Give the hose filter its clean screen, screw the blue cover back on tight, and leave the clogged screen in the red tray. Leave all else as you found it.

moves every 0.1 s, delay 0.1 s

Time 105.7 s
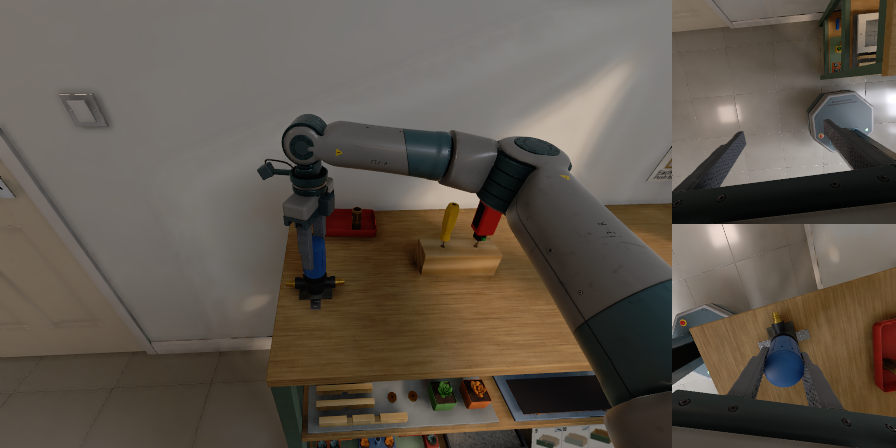C536 R488608367500600500536500593050e571548350 L375564291500600500599500511128e350506210 E494536

R501504499500518500500
R501503500500536500500
R501503500500553500500e498497500
R501503500500564500500
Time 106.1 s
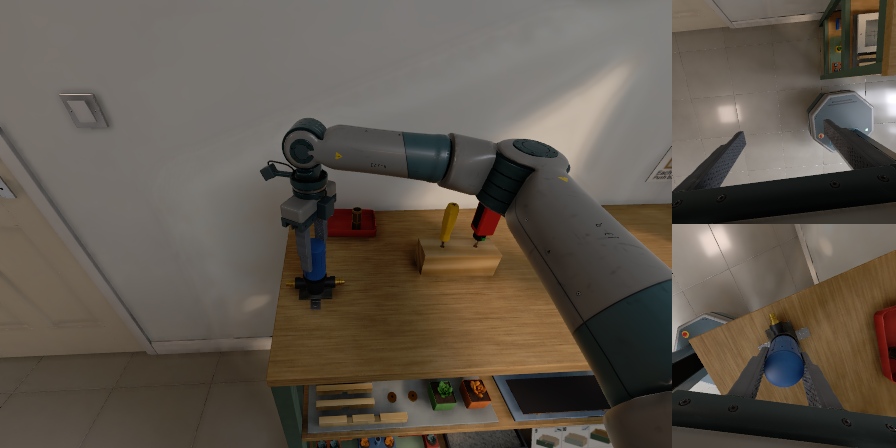C536 R488609367500600500552500586050e571548350 L375564291500600500599500511128e350506210 E494536

R501503500500569500500
R502502500500570500500
R502502500500570500500
R502502500500570500500e500493499
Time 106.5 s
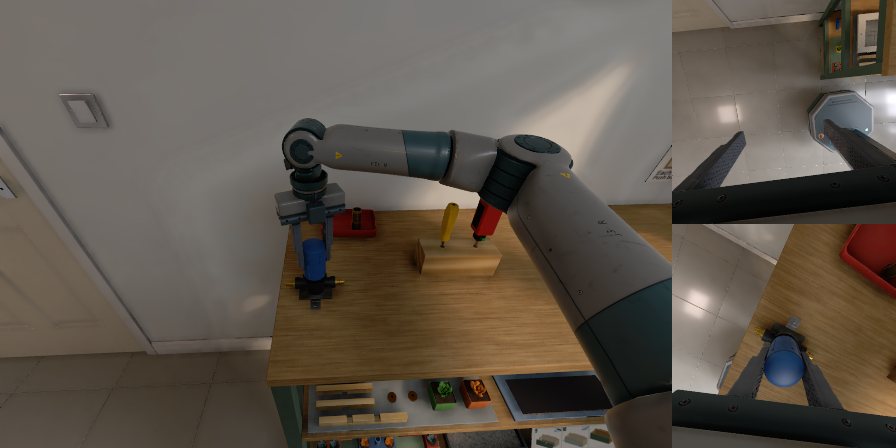C536 R488609368500600500598500518050e571546350 L375564291500600500599500511128e350506211 E494536

R502502500500570500500
R502502500500570500500
R502502500500570500500
R502502500500571499500
